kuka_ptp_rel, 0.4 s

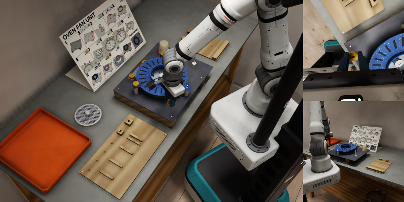R joints -64 13 128 1 39 -28, 233 353 157, 0 1 -100, 100 2 0, 23. Torso joints 493. Base. Camera -402 826 1170, 52 -32 -79, -52 -85 0

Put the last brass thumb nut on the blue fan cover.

PTP_REL {A1 9.39, A2 -6.30, A3 6.40, A4 -0.22, A5 -0.01, A6 -24.97}
GRIP(12.7)
